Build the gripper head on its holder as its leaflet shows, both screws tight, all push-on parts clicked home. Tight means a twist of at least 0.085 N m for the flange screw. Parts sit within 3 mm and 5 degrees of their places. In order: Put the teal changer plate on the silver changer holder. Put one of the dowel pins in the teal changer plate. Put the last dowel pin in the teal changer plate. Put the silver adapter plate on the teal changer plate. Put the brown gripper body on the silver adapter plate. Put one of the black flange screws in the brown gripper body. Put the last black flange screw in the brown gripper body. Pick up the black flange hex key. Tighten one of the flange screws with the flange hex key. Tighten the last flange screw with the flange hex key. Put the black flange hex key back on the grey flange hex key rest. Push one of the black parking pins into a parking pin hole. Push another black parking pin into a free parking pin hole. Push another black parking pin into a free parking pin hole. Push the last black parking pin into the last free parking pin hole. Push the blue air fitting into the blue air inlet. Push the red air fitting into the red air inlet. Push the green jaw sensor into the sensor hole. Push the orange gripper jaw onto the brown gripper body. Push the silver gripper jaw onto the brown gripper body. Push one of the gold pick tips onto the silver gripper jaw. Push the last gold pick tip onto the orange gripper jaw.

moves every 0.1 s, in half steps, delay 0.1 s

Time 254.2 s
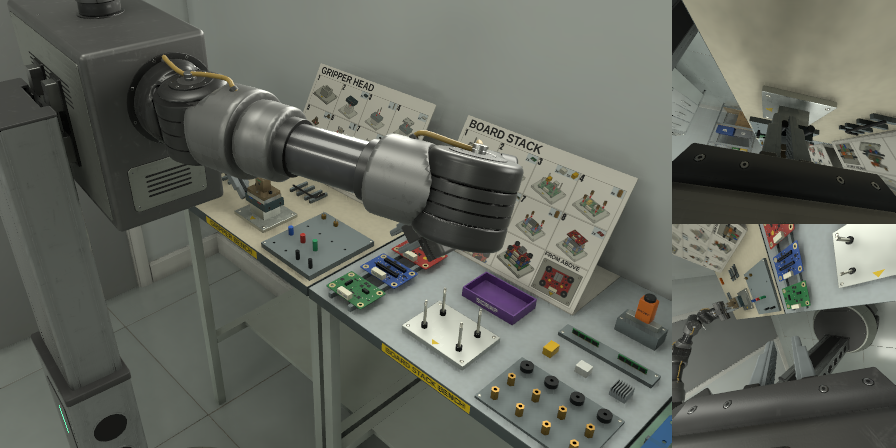C533 R523669496459571557541571443023e529591402 L439718621546571447575500566009e361625648

hold
L500500500500500500515
L500500500500500500512
hold
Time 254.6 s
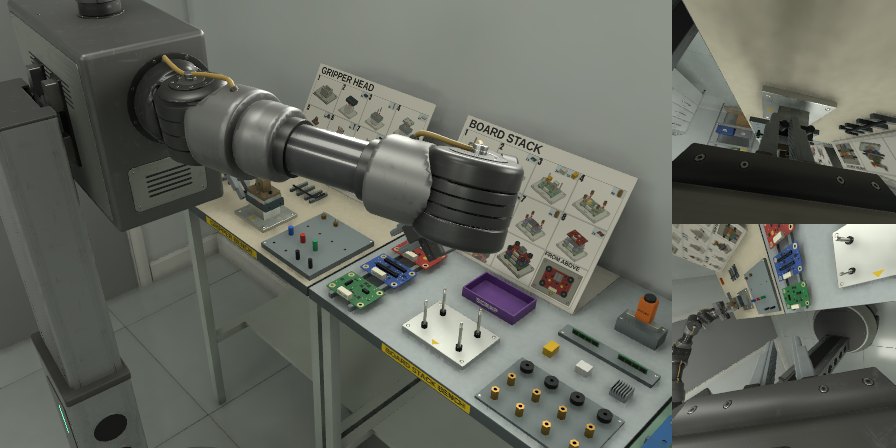C533 R523669496459571557541571443023e529591402 L439718621546571447575500566021e360625648

hold
hold
L500500500
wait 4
L494488509
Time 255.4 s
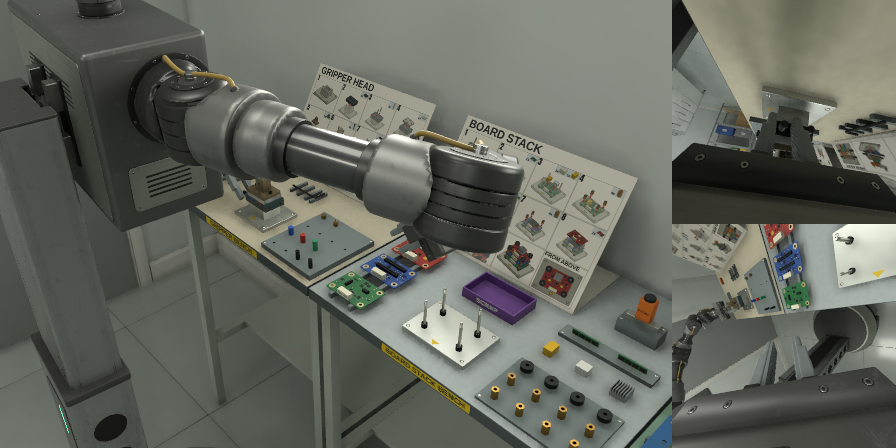C533 R523669496459571557541571443023e529591402 L439718621546571447575500566021e360625648

L486474515
L481454518
L482436514
L490414499
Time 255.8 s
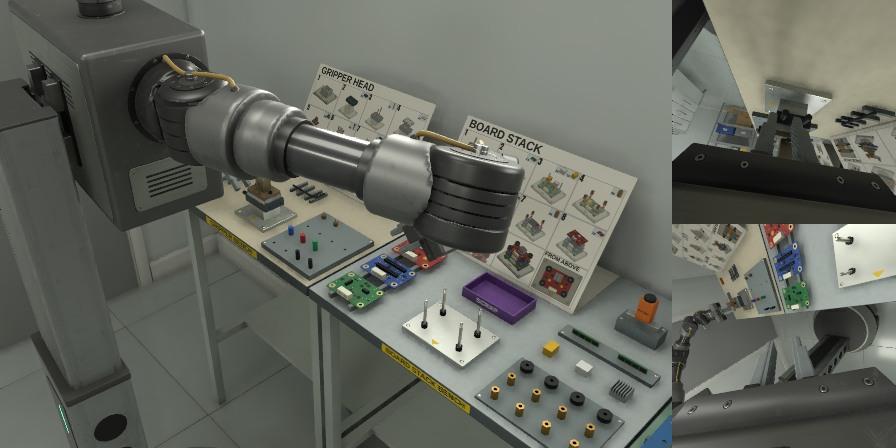C533 R523669496459571557541571443023e529591402 L436711624546571447575500566021e357621649

L498398485498502499500
L502390476
L502390476
L502390476
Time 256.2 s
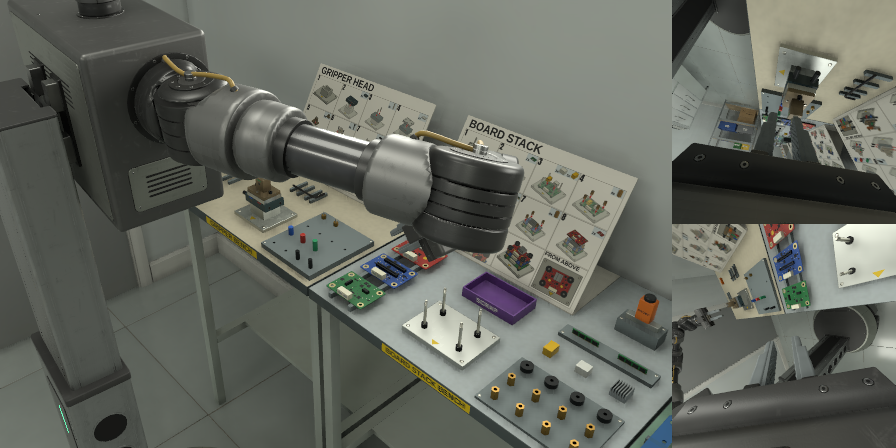C533 R523669496459571557541571443023e529591402 L435690621546571447576500566021e349611650

L502396478
L501416482
L501444488
L502474492
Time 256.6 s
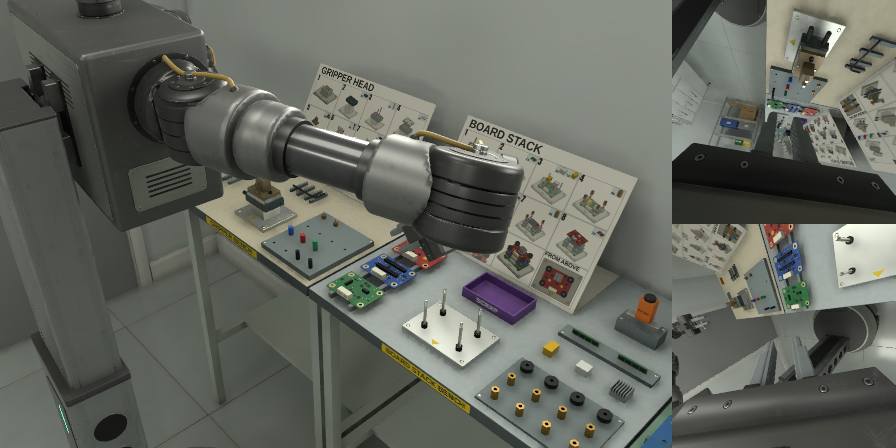C533 R523669496459571557541571443023e529591402 L435671617546571447576500565021e343603650

L501490498
hold
hold
hold
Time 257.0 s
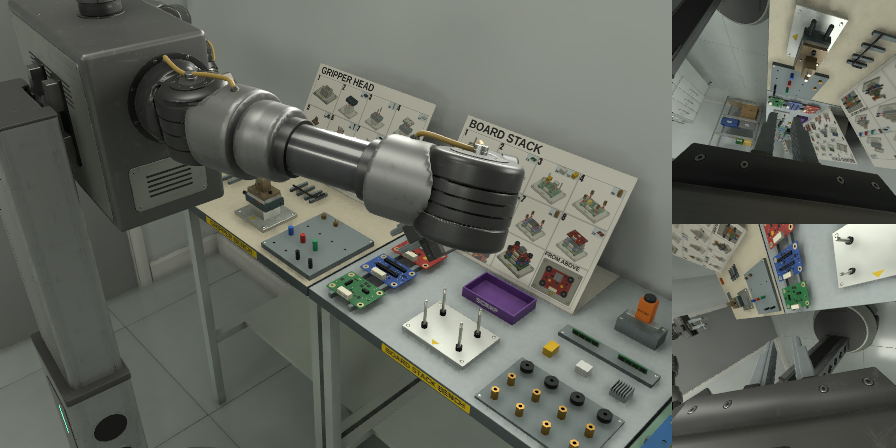C533 R523669496459571557541571443023e529591402 L436669616546571446576500565021e343602650

B500500504
B500500516
B500500534
R499500504 B500500549
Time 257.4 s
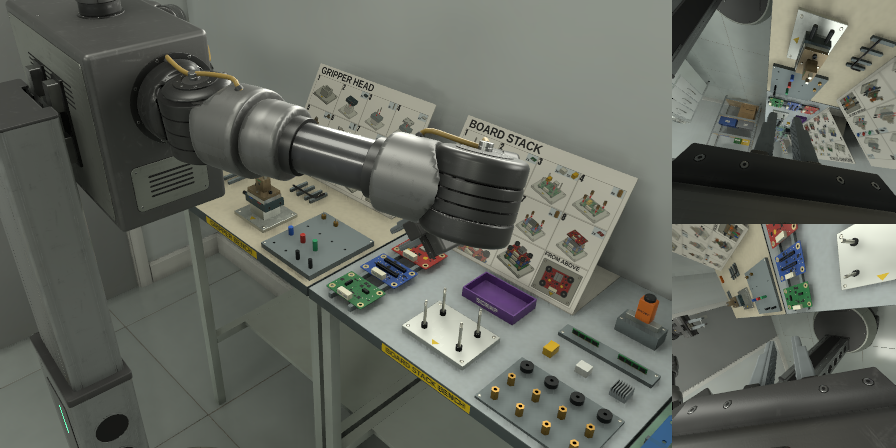C533 R523669499457570556543571444023e531591405 L432669617548571448574500568021e340602649

L494502504 B500500560
R496498505 B500500565
B500500564
B500500557
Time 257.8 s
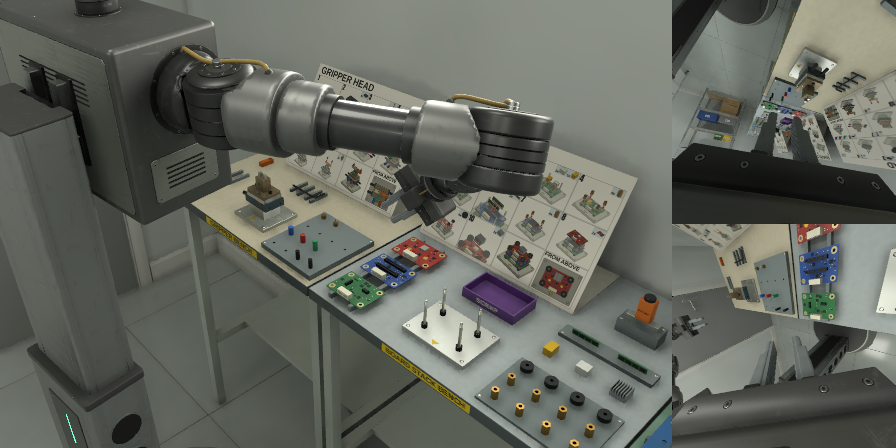C533 R520669523447571547553571453023e545591429 L409669622557570457560500580021e315602636

B500500546
L504498498 B500500532
B500500514
R502500497
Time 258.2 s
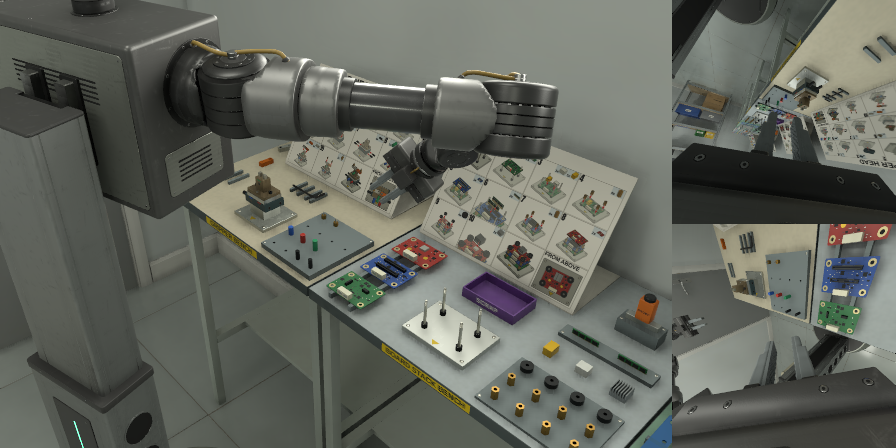C533 R516669538442571540558571460023e554591451 L393669622562570465550500587021e296602623

hold
L503500499
hold
hold
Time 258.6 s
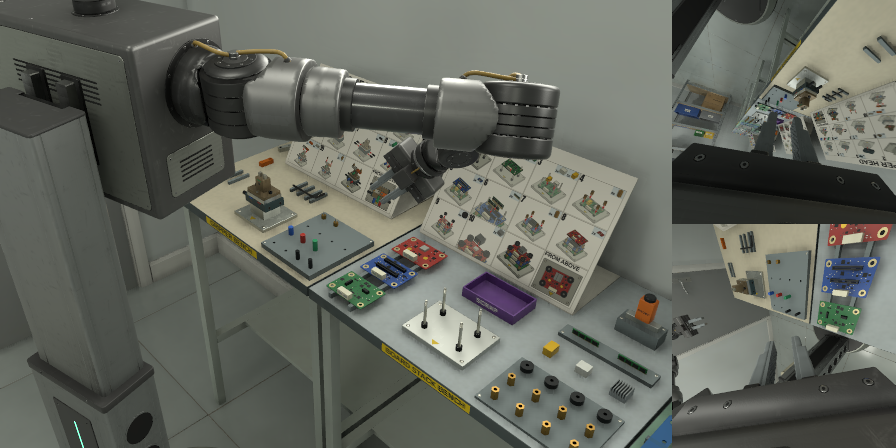C533 R516669537442571540558571460023e554591452 L394669622561571465550500587021e295602622

hold
R487512508505498493500
R473526515509496484500
R457540524514492473500
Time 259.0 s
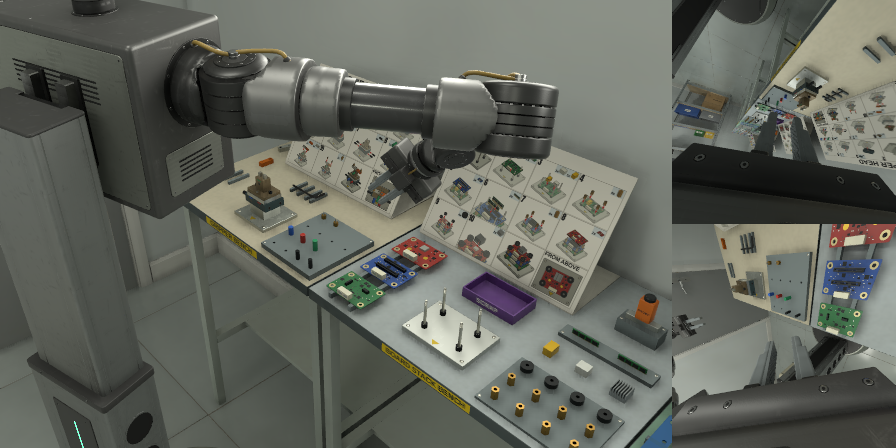C533 R514670539444572541561570462023e554592452 L394669622561570465550500587021e296602623

R448548530517490468500
R443552534519490465500
R444552537519492465500
R442552535520492463500
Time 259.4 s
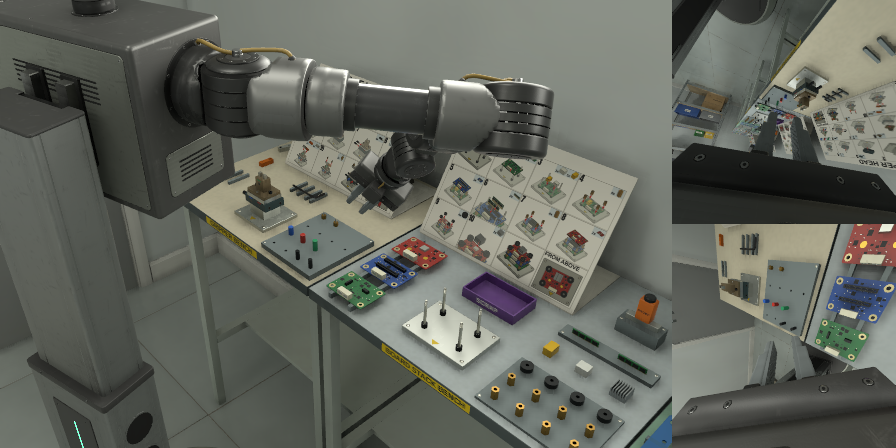C533 R504680545458578547577558474023e555596460 L394669622561571465550500587021e296602623

R443552534520490463500e500550575
R443552534519490465500
R442552535519490465500
R437554539522490461500
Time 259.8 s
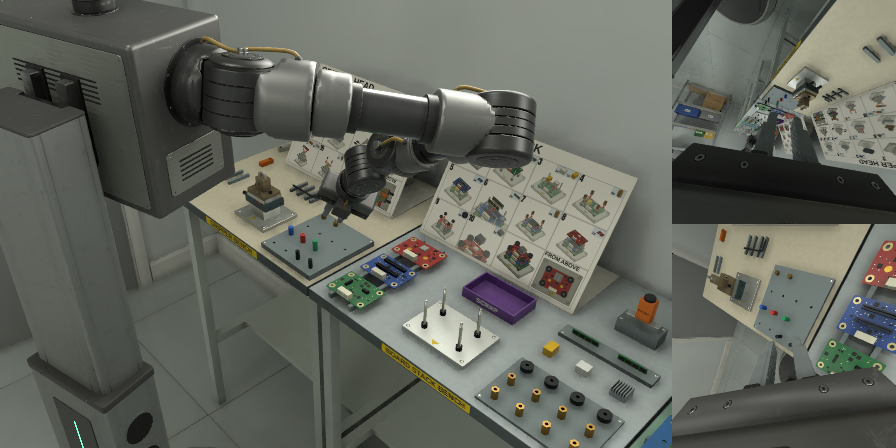C533 R492691552474579555591539487023e555606475 L394669622561571465550500587021e296602623

R433556541524490458504
R436554536523490460500
R441552533519492465500e429644507
R456552526515494471500
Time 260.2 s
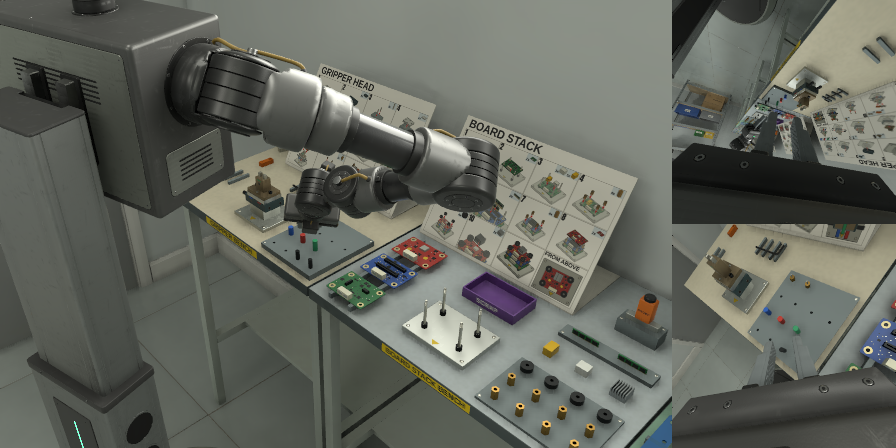C533 R479702560491575566599513499027e547631486 L394669622561570465550500587021e296602623

R469554517511496476500
R485546511507498486500
R495532504
R501516503
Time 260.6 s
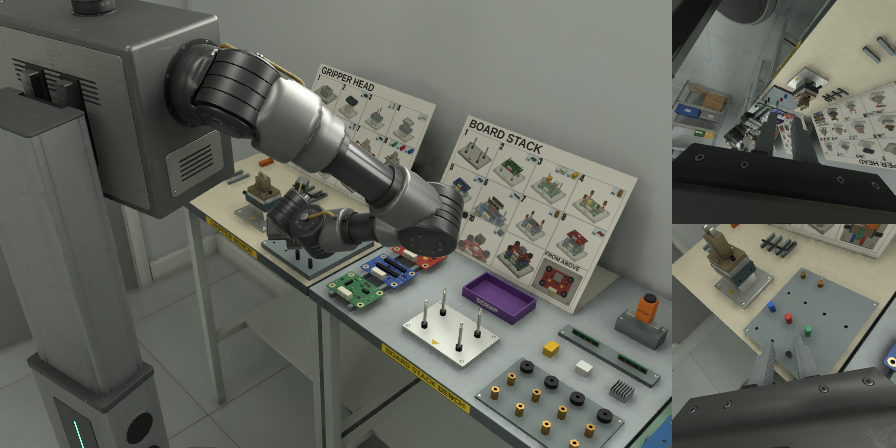C533 R473712564499571570600500502027e534651485 L394669622562570465550500587021e296602623

R502508501502500501503
hold
hold
R498500499501500498495
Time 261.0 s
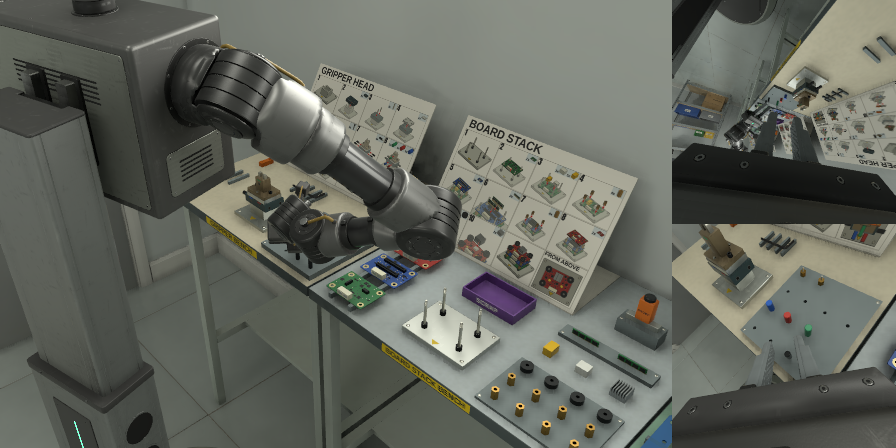C533 R473714564498571571600501502030e533652485 L394669622561570465550500587021e296602623

hold
R500500500500500500500
hold
hold
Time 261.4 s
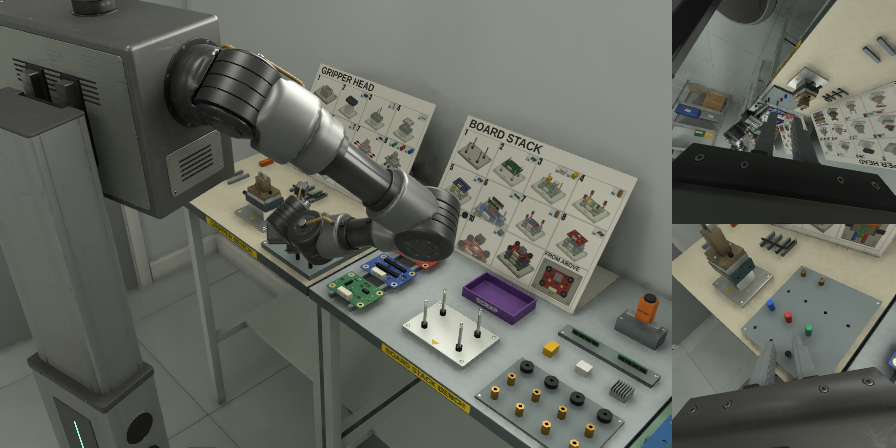C533 R473714564499571571600500502024e533653484 L394669622562570465550500587021e296602623

hold
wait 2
R501510498
R502522497498500499500
R501534498
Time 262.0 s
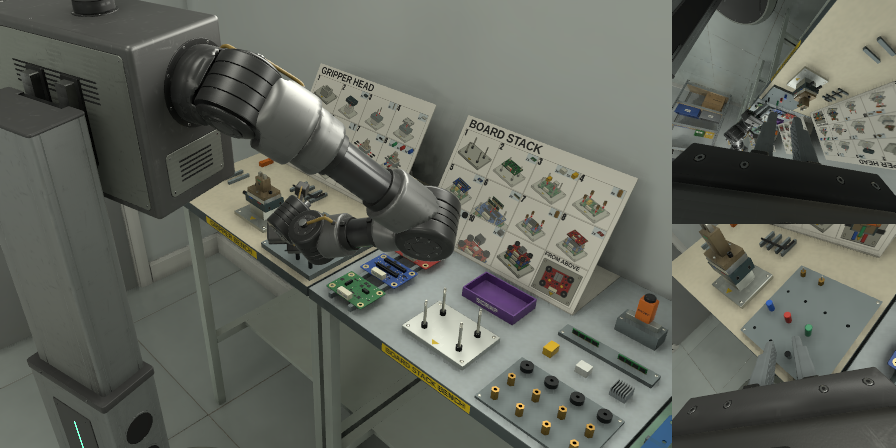C533 R473714564499571571600500502024e533653484 L394669622562570465550500587021e296602623

R500540500
R498532499
R498518499
hold
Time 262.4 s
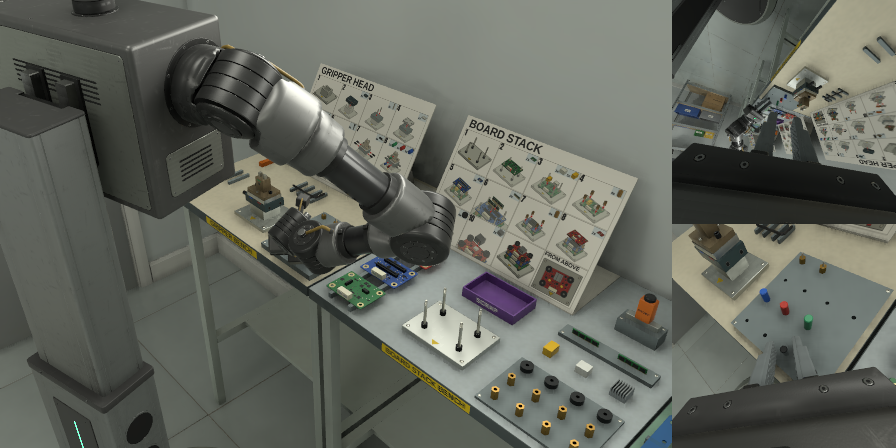C533 R473721563499571570600500502024e531655484 L394669622561570465550500587021e296602623

hold
R500500500
R500500500500500500476
hold
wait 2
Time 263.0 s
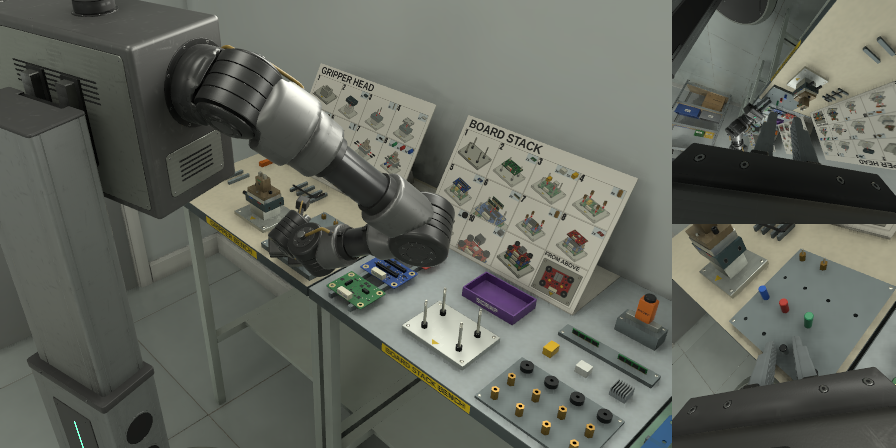C533 R473722563499571570600500502023e531655484 L394669622561570465550500587021e296602623

hold
hold
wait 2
R501494498
R501488498
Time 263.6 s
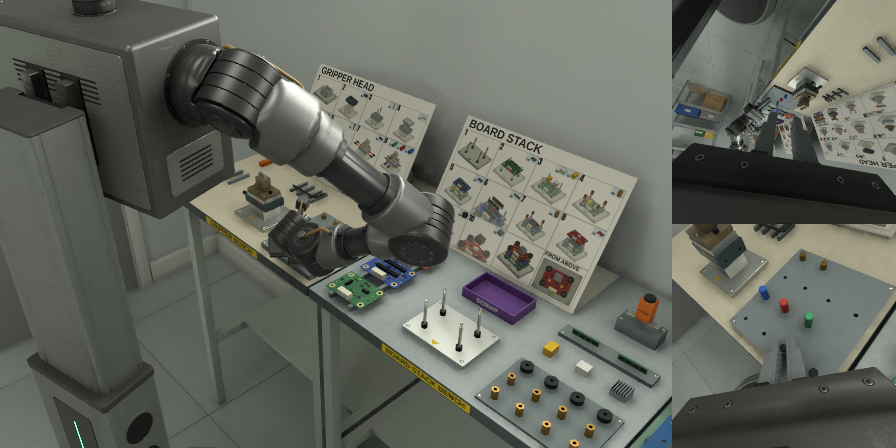C533 R473722563499571570600500502008e531655484 L394669622561570465550500587021e296602623

R500478500
R500468500
R501460503501502503500e515482506
R500460507499506509500
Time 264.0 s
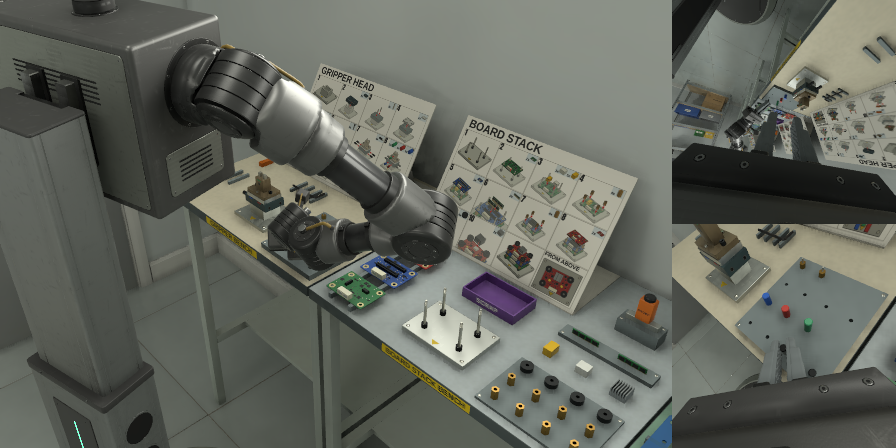C533 R473717563499571570600500502008e532654484 L394669622562570465550500587021e296602623

R499472516495520528500
R497486525492536548500
R497494532489542558500
R498498535490544561500
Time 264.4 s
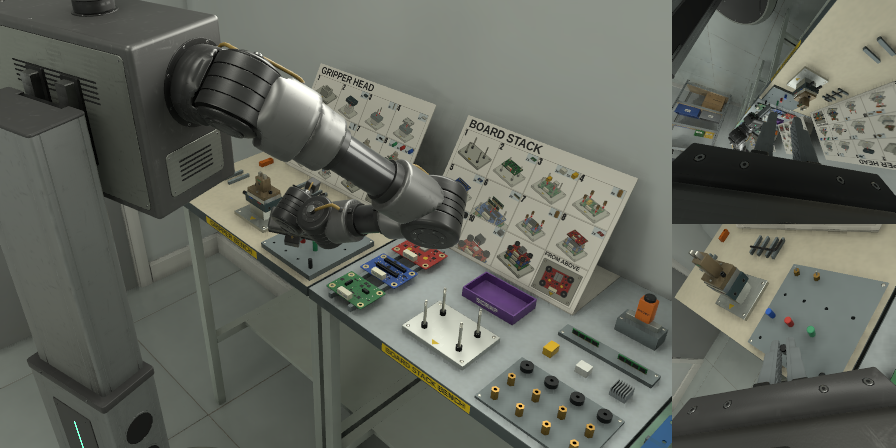C533 R473712567494573568596523484008e536649487 L394669622562570465550500587021e296602623

R497500537489548565500
R496500538487552569500
R497498539483554571500e504488527
R497498539478556572500
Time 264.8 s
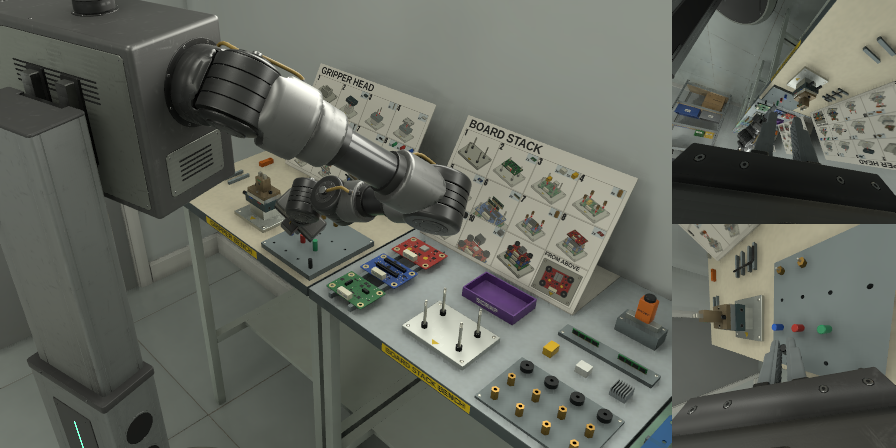C533 R472712575483573566564559451008e537646492 L394669622561570465550500587021e296602623

R496498541473556571500
R496498541473556568500
R496500541471556567500
R496500541471556567500
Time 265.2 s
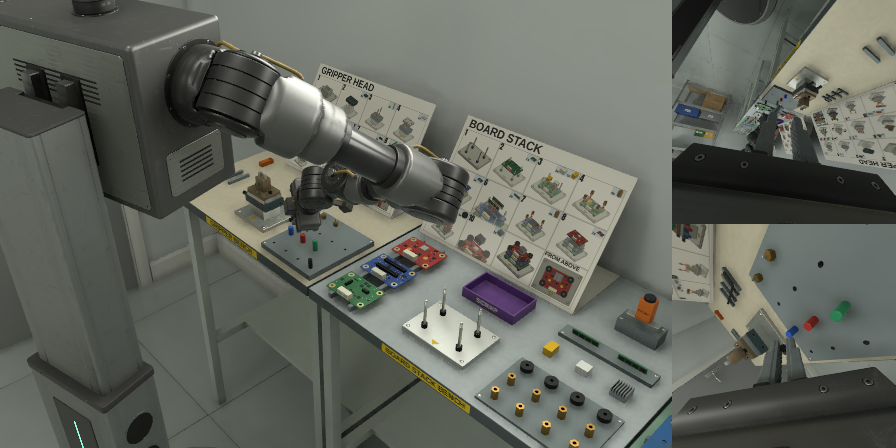C533 R471712584472574562506565424008e537644497 L394669622561570465550500587021e296602623

R496498541466556567500
R497498539463554564500
R496498541460554562500e485504533
R496500541461552561500e481506531
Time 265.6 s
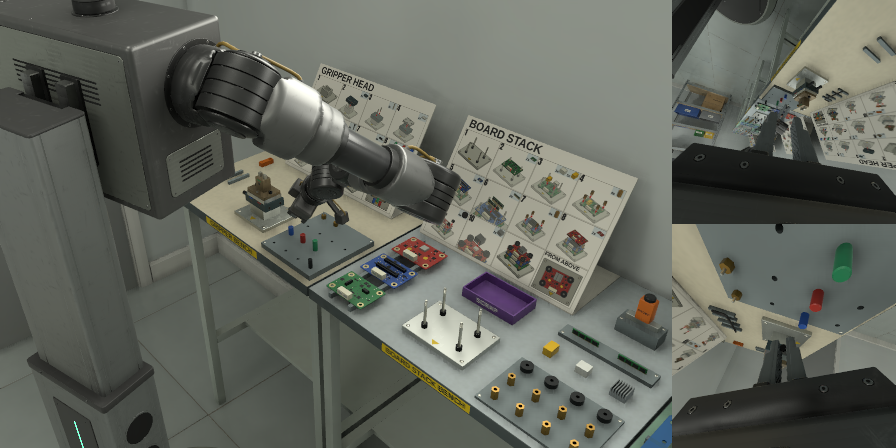C533 R470712592461573557450535421008e534647502 L394669622561571465550500587021e296602623

R493510539470542547500e476514527
R486522534481528531500
R480530530490514515500
R479528527
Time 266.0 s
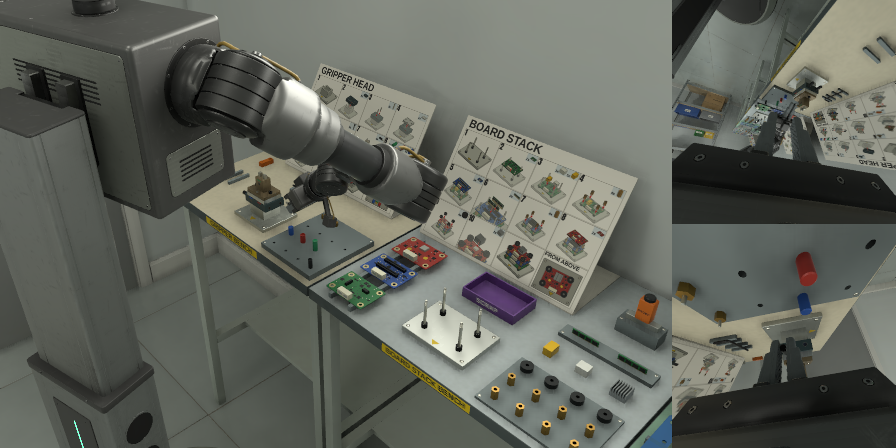C533 R468715600454571554425501434008e529649508 L394669622561570465550500587021e296602623

R484518520
R489506512
hold
R499498502
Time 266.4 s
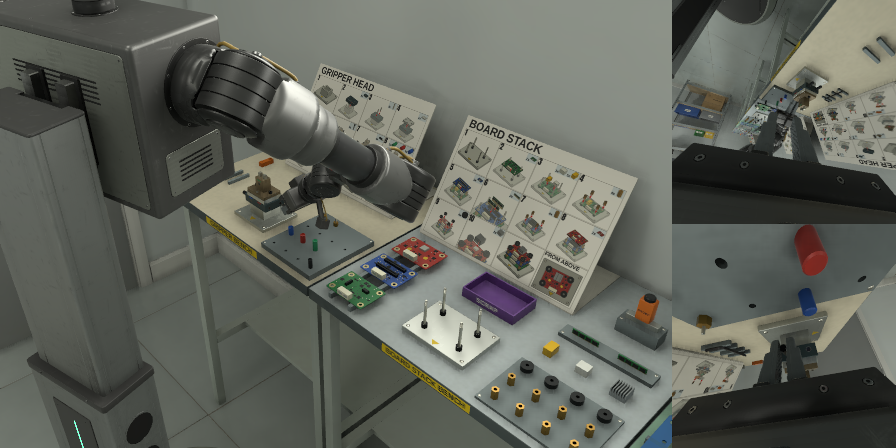C533 R465718604454571553424500435008e524652512 L394669622562570465550500587021e296602623

hold
hold
hold
hold
hold
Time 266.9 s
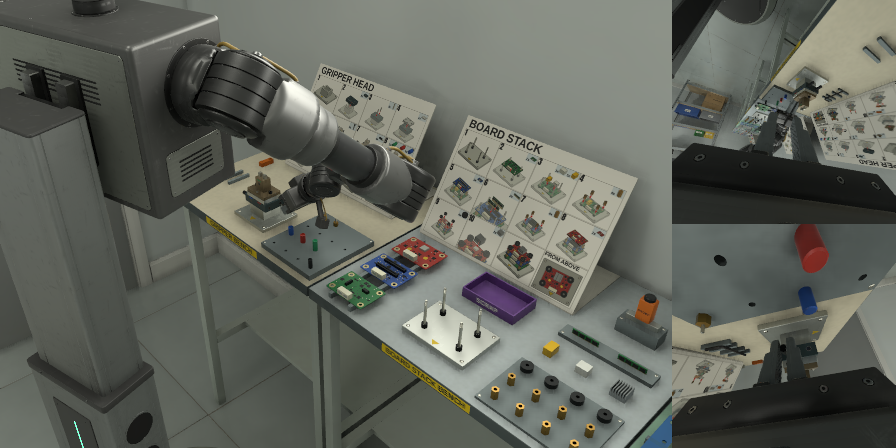C533 R465718604454571554424500435008e524652513 L394669622561570465550500587021e296602623

hold
R499502502
R498502503
R494502505
R493502507
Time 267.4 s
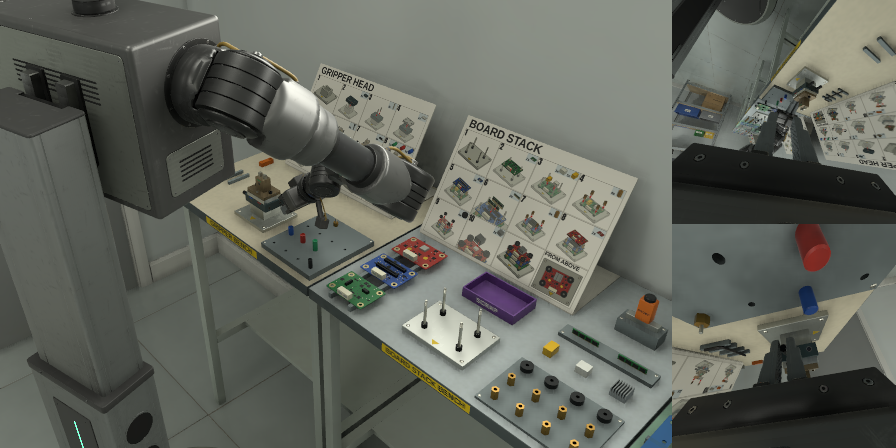C533 R465718604454571554424500435008e524652513 L394669622561570465550500587021e296602623

R494502508
R495500507
R493500507
R490502510
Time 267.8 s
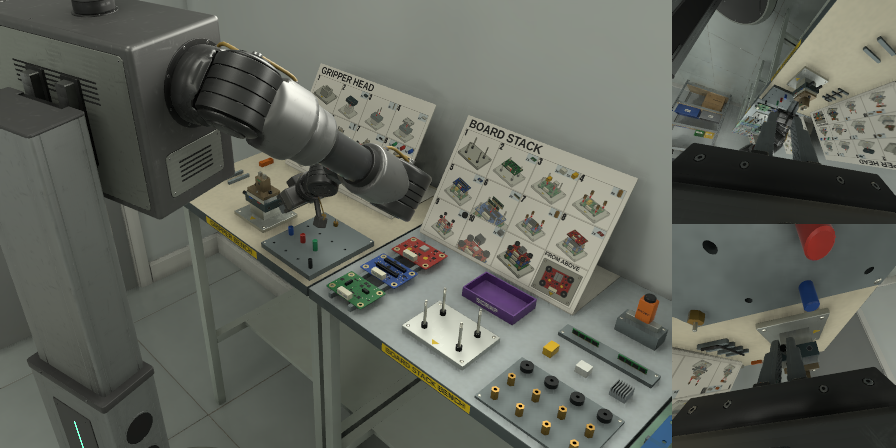C533 R464718606454571554424500435008e523652514 L394669622561571465550500587021e296602623

R489502512
R489502512
R487502515
R486502517
